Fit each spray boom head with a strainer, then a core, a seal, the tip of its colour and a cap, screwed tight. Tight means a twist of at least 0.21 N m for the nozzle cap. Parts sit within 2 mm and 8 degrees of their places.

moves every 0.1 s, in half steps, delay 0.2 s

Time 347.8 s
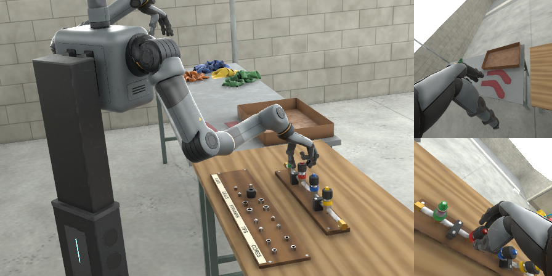C520 R572682685500600499596500527039t517518623i526574625m506575625r487540566e487632613 L445575800500600501439501420096t517513622i529394623m506393625r482393621e353576773

R503498498502408503500
R503498498501412502500
R505496497501416502500e565440515
R507494496501416502500
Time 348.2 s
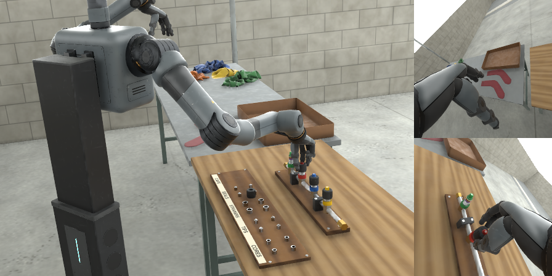C520 R571683685501600499550500586039t517518623i526574625m506575625r487540566e503614598 L445575800500600501439501420096t517513622i529394623m506393625r482393621e353577773

R504494499502408503500
R504492502502400503500t500503500i500496500m500496500
R504494502501396504500t500505500i499494500m500494500
R503496501499396503500i499494500
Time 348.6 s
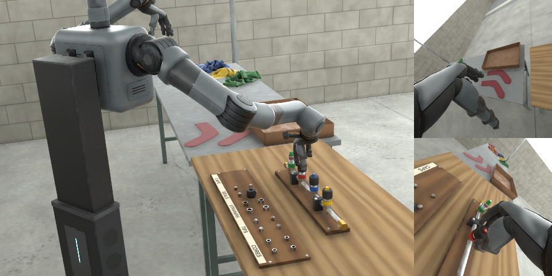C520 R572683684501600499485501599039t517518623i526574625m506575625r487540566e515606605 L445575800500600501439501420096t517513622i529394623m506393625r482393621e353576773

R501494502499396503500t500504500i499494500m500494500
R501494502499404503500t500504500i499494500m500494500
R501492502499444503500i499494500m500494500
Rt499500500i500498499m500499499
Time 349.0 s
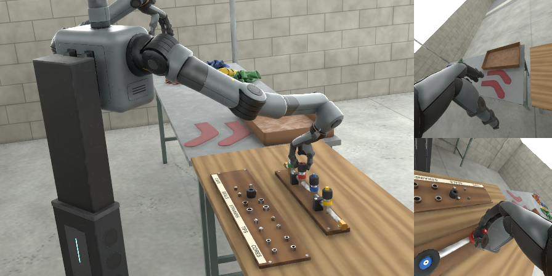C520 R572683684501600501419500559028t517523623i525568625m506569625r487540566e523604629 L445575800500600501439501420096t517513622i529394623m506393625r482393621e353576773

R501496497497502499500t500508498i500495498m500497498r500500499 L499498496
R501496497500506500500t500516496i499492497m500493497r500500497 L501498494
Rt501519495i499491497m500492497
Ri499490497m500491496r500500497
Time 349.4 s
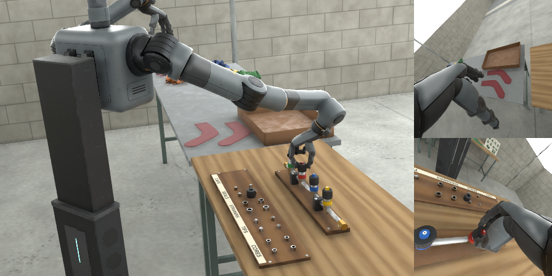C520 R572682684500600500407500537025t517523624i525565625m506566625r487540566e525602639 L445575800500600501439501420096t517513622i529394623m506393625r482393621e353576773

Rt502518495r500500497
Rt502518495i499489497m500490496
R501496502t502519495r500500497 L497500499
Rr500500497
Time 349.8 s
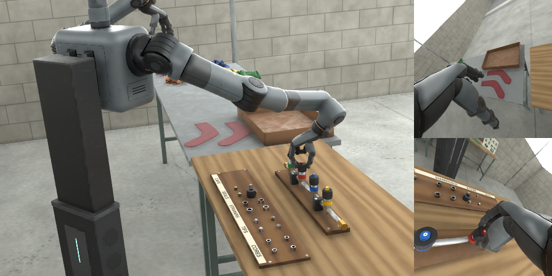C520 R572682684499600501408499539023t517525623i525565625m506565624r487541562e525602639 L445576800500600501439501420096t517513622i529394623m506393625r482393621e353576773

R500498500499524498500
R500498500499564498500r500501497
R500498500502594499500
R500498500502604499500e467510376
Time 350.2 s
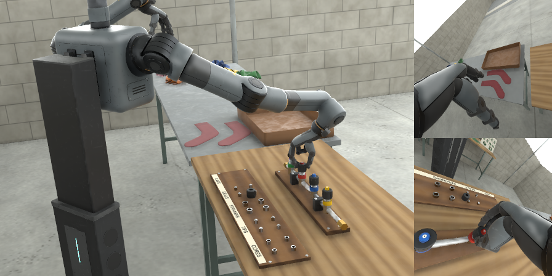C520 R572682684500600500411500546023t517526623i525565625m506565624r487541559e524603636 L445576800500600501439501420096t517513622i529394623m506393625r482393621e353576773

R502498499502606499500r500501499
R503500501501604497500
R501500502501600497500e453508421
R501500502502592499500e447526444
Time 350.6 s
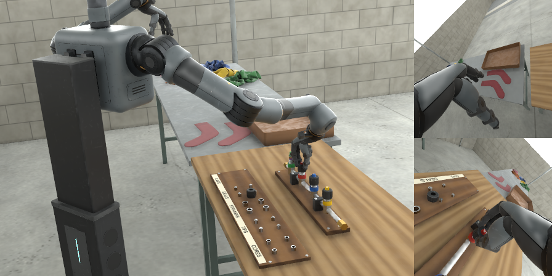C520 R572682684500600500466500594022t516526623i525565625m506565624r487542557e518606611 L445575800500600501439501420096t517513622i529394623m506393625r482393621e353576773

R502500499502588499500
R500500500502588499500e435558488 L503498498
R500500500501590497500
R500500500501596497500
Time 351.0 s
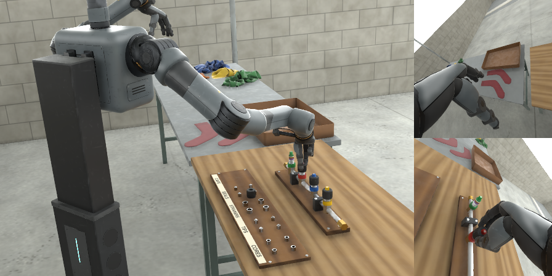C520 R572682685500600499536501593022t516526623i525565625m506565624r486542556e507610598 L445576800500600501439501420096t517513622i529394623m506393625r482393621e353577773

R500500500499604498500
R500500500499606498500 L497500502
R500500500499608498500
R500500500497608499500t504519495m500491497r500501500
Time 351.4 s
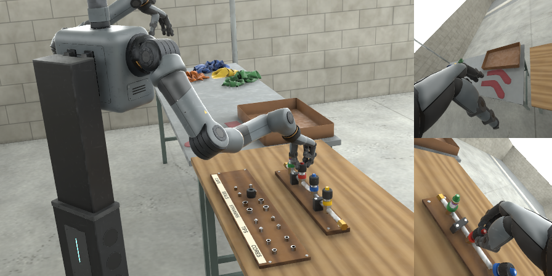C520 R572682685500600500589500545022t516526623i525565625m506565624r486542556e490628606 L445575800500600501439501420096t517513622i529394623m506393625r482393621e353576773

R500500500497606499500e499516611
R500500500497606499500
R500500500498608501500e526488612
R500500500498608501500
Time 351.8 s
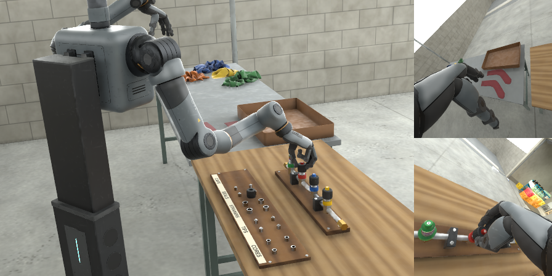C520 R573682685500600500594500467022t517526623i525564625m506565624r486543556e484636629 L445575800500600501439501420096t517513622i529394623m506393625r482393621e353576773

R500498500498606501500e546460604
R500498500498604501500
R501498502498602501500i499491497m500492497
R499498503498574501500t502509498i500496499m500496499
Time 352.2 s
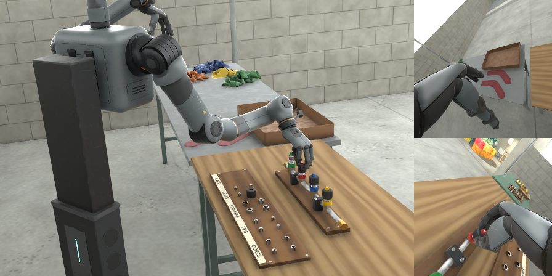C520 R573683684500600500540500408022t517525624i525564625m506565625r486543556e491631652 L445575800500600501439501420096t517513622i529394623m506393625r482393621e353576773

R499496503498532501500t501500500i500501500m500499500
R501496502501508502500t501498500m500501500
Rt501498500i500501500 L499500498
Rt500498500i500502500m500501499
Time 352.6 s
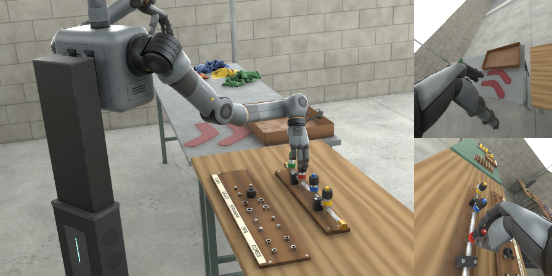C520 R573683684500600499488499401024t516525624i525565625m506566625r486543556e499621665 L445575800500600501439501420096t517513622i529394623m506393625r482393621e353576773

R498500501t500497500i500503500m500502499
Rt500494500i501508500m500508499r500498504
Rt500496500m500509500r500499505
Rm500506500r500499505
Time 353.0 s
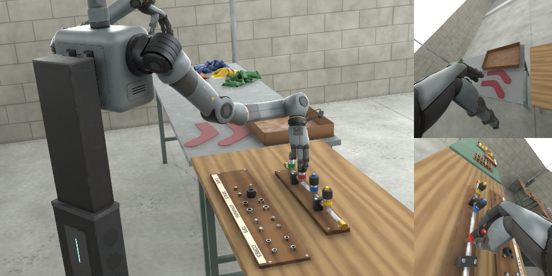C520 R573682684500600500488500401029t517522624i525568625m506568625r486543556e500621666 L445575800500600501439501420096t517513622i529394623m506393625r482393621e353576773

Rm500501500r500499505
Rr500499505
Rr500499504
hold
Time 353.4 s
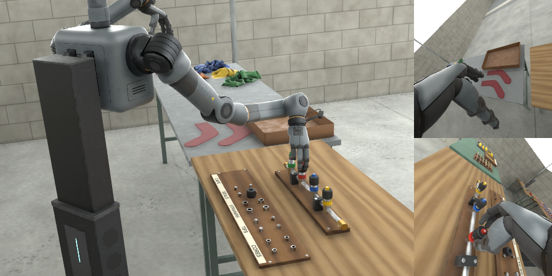C520 R573682685499600500488500401040t517519624i526574625m506576624r487542562e500621666 L445576800500600501439501420096t517513622i529394623m506393625r482393621e353576773

hold
R500500500500456500500r500500501
R500500500500412500500
R496500498500396500500e448562405 L501498497
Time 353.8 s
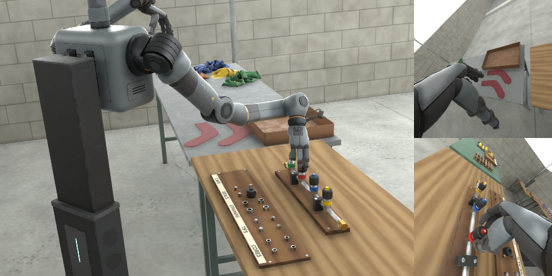C520 R573682685499600500488500401040t517518624i526575625m506575624r487541566e500621666 L445576800500600501439501420096t517513622i529394623m506393625r482393621e353576773

R496500498500394500500
R496502501500392500500 L499500498
R498502504500392500500
R499502503500394500500e485506383 L500500500
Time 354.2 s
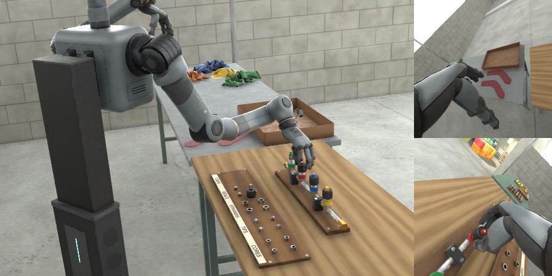C520 R573682684500600499557500418040t517518624i526575625m506575624r487541567e489633647 L445575800500600501439501420096t517513622i529394623m506393625r482393621e353576773

R500500500501394502500
R499500498501392502500
R500498500503392501500e525460395
R502498499503394501500
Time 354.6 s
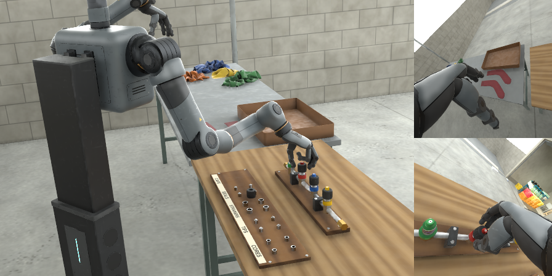C520 R572683685500600498599500486040t517518624i526575625m506575624r487541567e485635623 L445576800500600501439500420096t517513622i529394623m506393625r482393621e353577773

R503498498501396502500
R503498498502402503500
R504498499502410503500
R504498499501416502500
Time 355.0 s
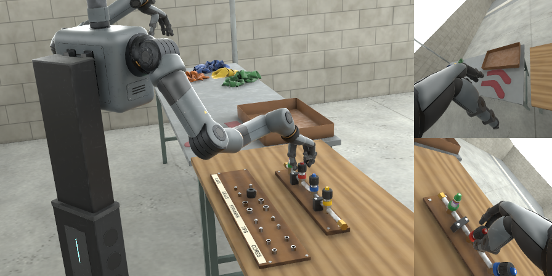C520 R571683685501600498578500563040t517518624i526575625m506575624r487541567e495623602 L445575800500600501439501420096t517513622i529394623m506393625r482393621e353576773

R505496497501420502500
R507494496502420503500e549468535 L498500501
R506492498502412503500
R504492502502402503500t500502500i500497500m500499500
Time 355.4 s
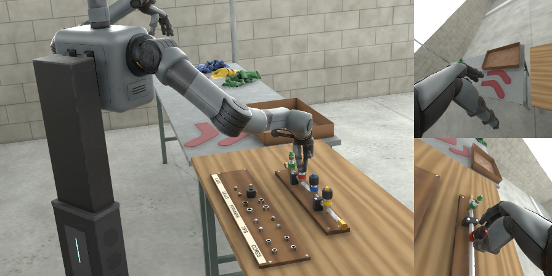C520 R571683685501600499522501597040t517518624i526575625m506575624r487541567e511606598 L445575800500600501439501420096t517513622i529394623m506393625r482393621e353576773

R504494502501396502500t500505500i499494500m500495500
R502496503499394503500
R502494503499396503500t500505500i499494500m500495500
R501492502499402503500t500504500i499494500m500495500
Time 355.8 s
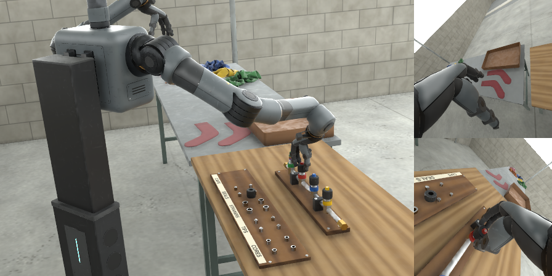C520 R572683684501600501452500588036t517520624i526572625m506574624r487541567e519605614 L445575800500600501439501420096t517513622i529394623m506393625r482393621e353576773

R500492500499434503500t500504500i499494500m500495500
R501494502498476501500t500499500i500498499m500495500
R500496500497500499500m500495500
R501496497498506501500i500500499m500495500
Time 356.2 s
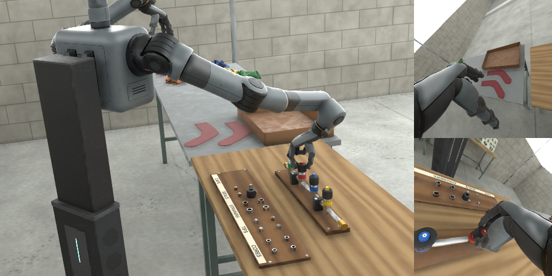C520 R572683684500600502407499538026t517524624i525566625m506567624r487541567e525602639 L445576800500600501440501420096t517513622i529394623m506393625r482393621e353576773

Rt500509498i500495499m500499499r500500499
Rt501516496i499491498m500495497r500500497 L503500501
R502498499499502498500t502522494i499488497m500491495
Rt501517496i499490498m500492497r500500497 L500500500
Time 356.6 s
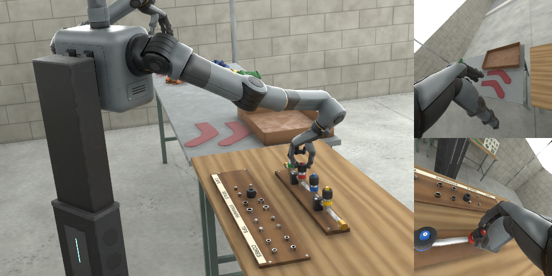C520 R572682684499600501408499538025t517523624i525565624m506565625r487541567e525602639 L445575800500600501439501420096t517513622i529394623m506393625r482393621e353576773

R502498499t501515497r500500497
R501498502r500500497 L496498498
Rt502517496i499489497m500491497r500500497
R501500502500502500500t503520494i499488496m500490496r500500497
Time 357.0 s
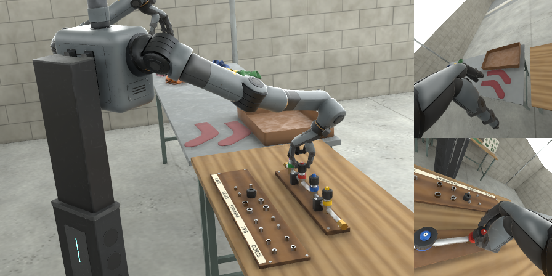C520 R572682684500600500408500539023t516526623i525565625m506565625r487541563e525602639 L445575800500600501439501420096t517513622i529394623m506393625r482393621e353576773

R501500502500536500500
R501500502502578499500r500501497
R500500500502600499500e474514373
R502500499502606499500
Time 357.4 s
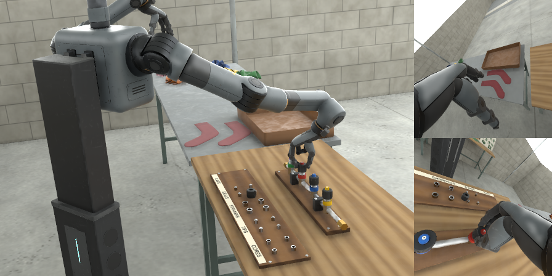C520 R572682684500600500413500549022t517526623i525564625m506564625r487541559e524603635 L445575800500600501439501420096t517513622i529394623m506393625r482393621e353576773

R502500499502604499500r500501499
R503500501502600499500
R501502502502594499500
R500502500502588499500e453520447 L503500501
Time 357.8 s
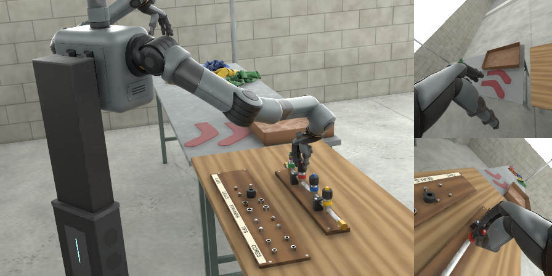C520 R572682685500600500471500596022t517526623i525565625m506565625r487542557e518605609 L445575800500600501439501420096t517513622i529394623m506393625r482393621e353576773

R500502500502584499500e441546469
R500502500502584499500
R500502500501588497500
R500502500499594498500
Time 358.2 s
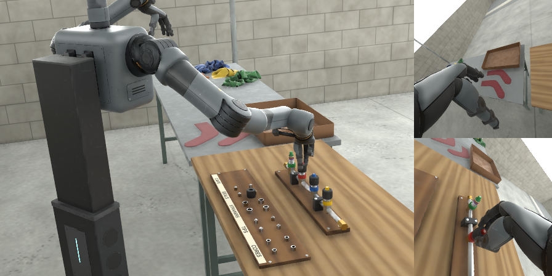C520 R572682685500600500538500593022t517526623i525564625m506564624r486542557e508609598 L445575800500600501439501420096t517513622i529394623m506393625r482393621e353576773

R499502503499602498500 L498502501
R498502501499606498500
R498502501499606498500
R500502500497608499500
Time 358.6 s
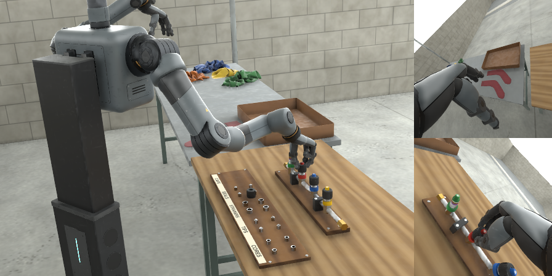C520 R572682685500600500589500545022t517526623i525564625m506564624r486542557e492626605 L445575800500600501439501420096t517513622i529394623m506393625r482393621e353576773

R500502500498608501500
R500502500498606501500e511506612
R500500500497606499500
R500500500498608501500e535476608
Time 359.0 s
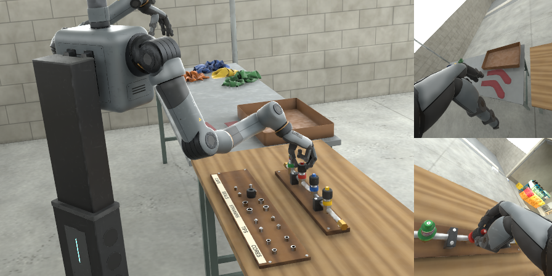C520 R573682685500600500594500466022t517526623i525564625m506564624r486542557e485636628 L445576800500600501439501420096t517513622i529394623m506393625r482393621e353576773

R500500500498608501500t502521494i499488496m500492497
R500500500498606501500
R500500500498602501500t502520495
R499498503499574503500t502510498i500495499m500496499
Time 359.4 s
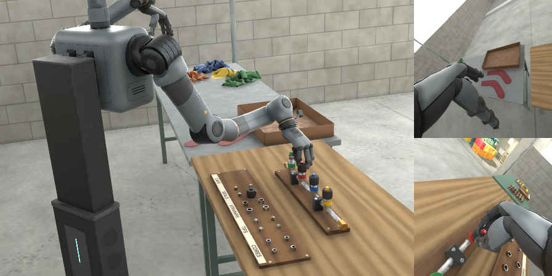C520 R573683684500600500540500408022t516525623i525563625m506564624r486542557e492631652 L445576800500600501439501420096t517513622i529394623m506393625r482393621e353577773

R499498503499532503500t501500500i500501500m500499500
Rt501498500m500500499
Rt501498500i500501500m500501499
R498500501501500502500t501498500i500502500m500502499
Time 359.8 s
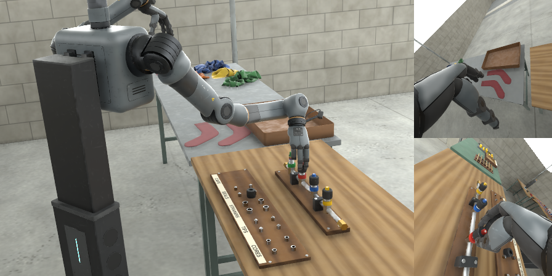C520 R573683684500600499488499401024t515525623i525565625m506566625r486542557e500621665 L445576800500600501439501420096t517513622i529394623m506393625r482393621e353577773

Rt501497500i500503500m500503500
Rt501494500i501510500m500508500r500499504
R498500501t500496500m500507500r500499505
Rt500498500i501506500m500505500r500499505
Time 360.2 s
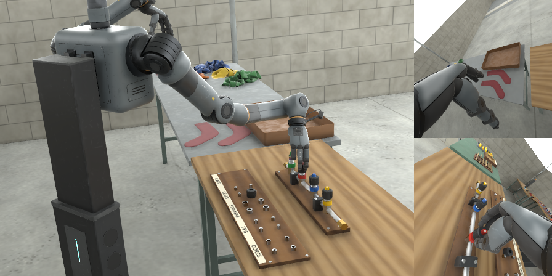C520 R573682684499600500488500401029t516522623i525567625m506568624r486542557e500621665 L445576800500600501439501420096t517513622i529394623m506393625r482393621e353577773

Ri500501500r500499505
Rr500499505
hold
hold
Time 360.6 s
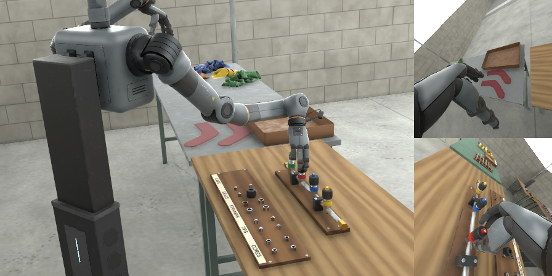C520 R573682685499600500488500401040t517518623i526575625m506575624r487541562e500621665 L445576800500600501439501420096t517513622i529394623m506393625r482393621e353577773

R500500500500456500500r500500501
R500500500500412500500e452560424
R496500498500396500500 L499498498
R496500498500394500500
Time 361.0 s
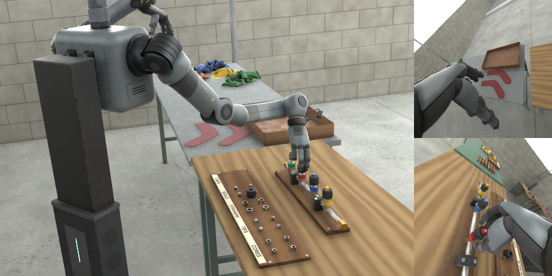C520 R573683685499600500502500400040t517518623i526575625m506575625r487540566e498624663 L445576800500600501439501420096t517513622i529394623m506393625r482393621e353577773

R496502501500394500500 L498498497
R498502501501392502500e475518382
R498502501501392502500
R500500500501394502500
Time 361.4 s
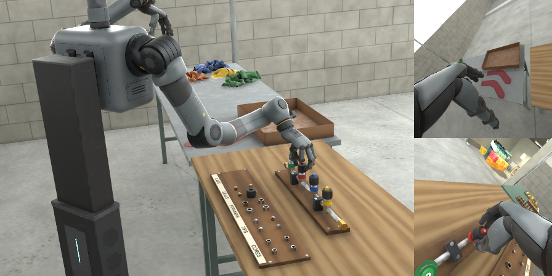C520 R572683685500600499573499432040t517518623i526575625m506575625r487540566e488635641 L445575800500600501439501420096t517513622i529394623m506393625r482393621e353576773

R500498500503394501500e510474391
R500498500503392501500
R502500499503392501500
R503498498501396502500
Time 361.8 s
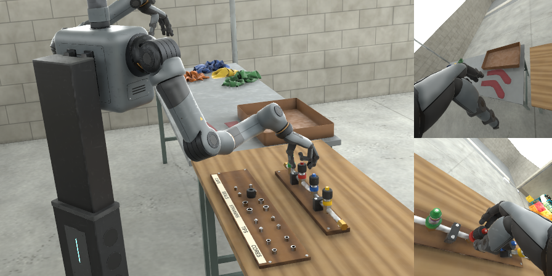C520 R572683685500600499600500507040t517518623i526575625m506575625r487540566e487633616 L445575800500600501439501420096t517513622i529394623m506393625r482393621e353576773

R503496498501404502500e579408439
R504498499502414503500
R505498497502420503500
R507494496501422502500e564436511
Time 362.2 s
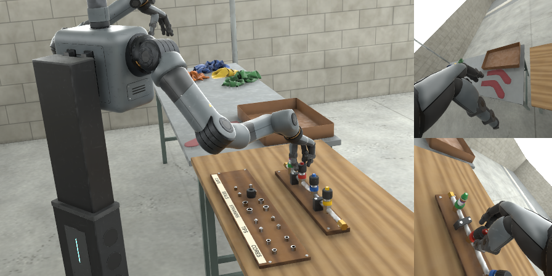C520 R571683685501600499565500576040t517518623i526575625m506575625r487540566e500617599 L445575800500600501439501420096t517513622i529394623m506393625r482393621e353576773

R508494497501422502500
R504494499501414502500
R503492501502406503500i500499500
R504494502502398503500t500505500i499494500m500495500
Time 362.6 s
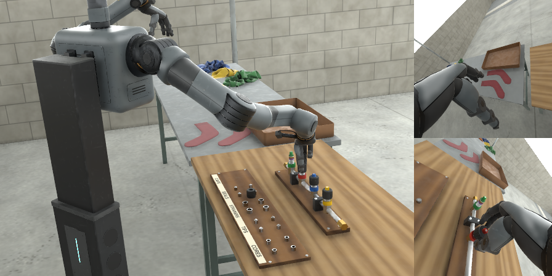C520 R572684684501600499510501600040t517518623i526575625m506575625r487540566e514604600 L445575800500600501439501420096t517513622i529394623m506393625r482393621e353577773

R502496503501394502500
R502494503499396503500i499494500m500495500
R501494502498398504500t500504500i499494500m500495500
R501494502498426501500i499494500m500495500
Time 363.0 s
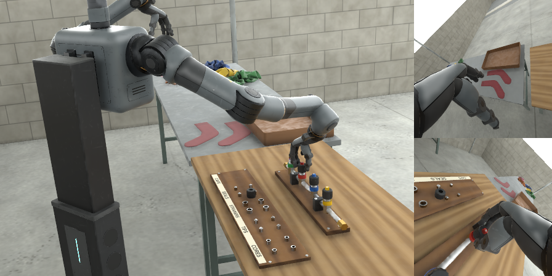C520 R572683684501600501438500578033t517522623i526570625m506571625r487540566e522604619 L445575800500600501439501420096t517513622i529394623m506393625r482393621e353577773

R501492502498468501500t500504500i499494500m500495500
R500494500498496501500t500499500i500498499m500495500
R501496497500506500500m500495500 L501498494
R502498496500506500500t500507499i500494499m500498499
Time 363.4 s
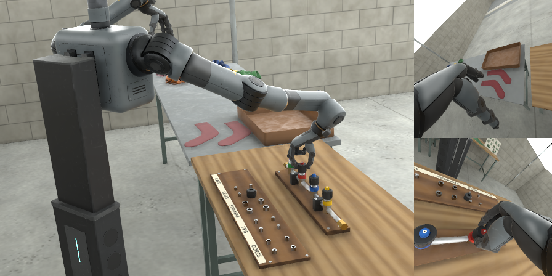C520 R572683685500600501407500536025t517524624i525566626m506566625r487540566e525602640 L445576800500600501440501420096t517513622i529394623m506393625r482393621e353577773

Rt501515497i499490498m500495497r500500497
R502498499t502521495i499487497m500491496
Rt502521494i499486495m500490495r500500497
Rt502519495i499487496m500491496r500500497
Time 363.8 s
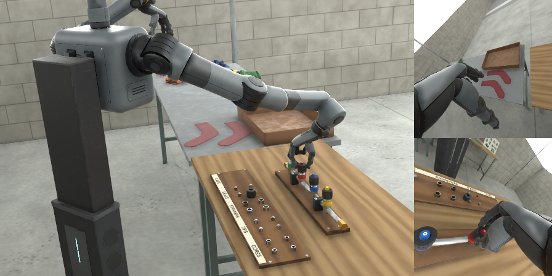C520 R572683684500600501408499539023t517525624i525564625m506565625r487540566e525602639 L445575800500600501439501420096t517513622i529394623m506393625r482393621e353577773

R502500499500528500500t502520494m500490496r500500497
R501500502499570498500 L497498499
R501500502501596497500r500500497e477512377
R502500499502604499500m500491496
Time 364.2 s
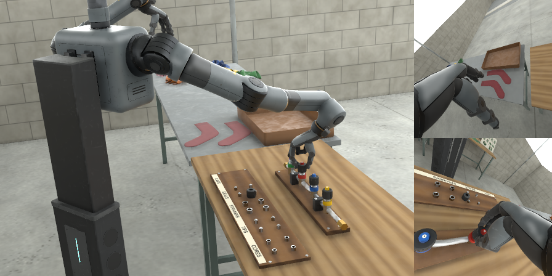C520 R572683684500600500411499546022t516526623i525564625m506564624r487540562e525603636 L445576800500600501439501420096t517513622i529394623m506393625r482393621e353577773

R502500499502604499500
R503500501502602499500r500501498
R503500501502596499500
R501502502502588499500e460508443
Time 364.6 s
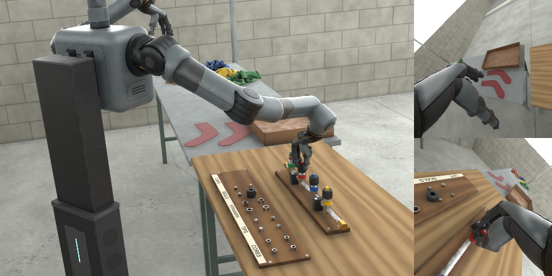C520 R572683685500600499467501594022t516526623i525564625m506565624r487540559e519604611 L445575800500600501439501420096t517513622i529394623m506393625r482393621e353576773

R501502502501582497500i499486495r500501499e452532462
R501502502501580497500
R501502502502582499500
R500500500501588497500e419590526
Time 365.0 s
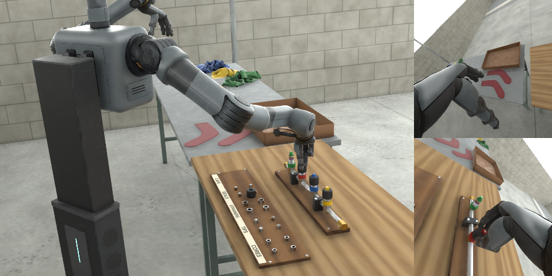C520 R572683685500600499533501594022t516526623i525564625m506565624r487542557e510606598 L445575800500600501439501420096t517513622i529394623m506393625r482393621e353576773

R500500500501598497500
R500502500499606498500
R500502500499608498500
R499502498499608498500t505520494i499487496m500491497r500501499e469546599
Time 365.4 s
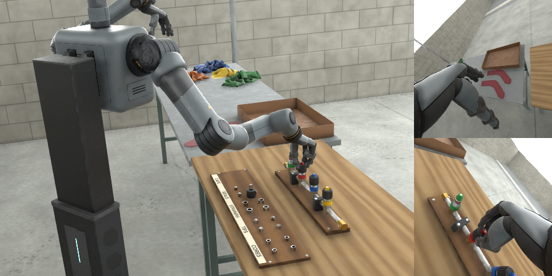C520 R572683685500600500585500553022t515525623i525563625m506564624r487542557e494624603 L445575800500600501439501420096t517513622i529394623m506393625r482393621e353576773

R499502498499608498500
R499500498497606499500 L502500499
R498500501497606499500
R498500501497608499500e526482617 L500500500
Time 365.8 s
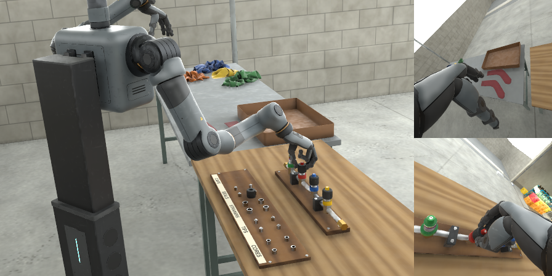C520 R573683685500600501597500474022t516525623i525563625m506564624r486543556e486635624 L445575800500600501439501420096t517513622i529394623m506393625r482393621e353576773

R500500500498608501500
R501500502498606501500
R501498502500604500500
R499498503500588500500t503514497i499492497m500495498
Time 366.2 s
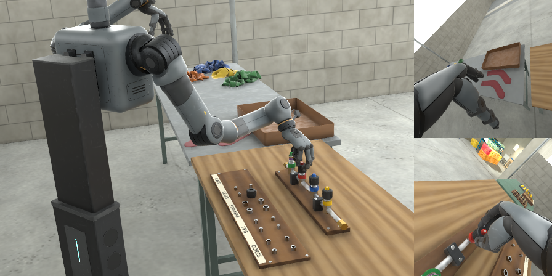C520 R573683684500600500548500412022t516525623i525563625m506564624r486543556e491632649 L445575800500600501439501420096t517513622i529394623m506393625r482393621e353576773

R499498503498550501500t501503500i500498500m500499500
Rt500499500i500501500m500501500
Rt501498500i500501500
Rt501498500i500502500m500501500
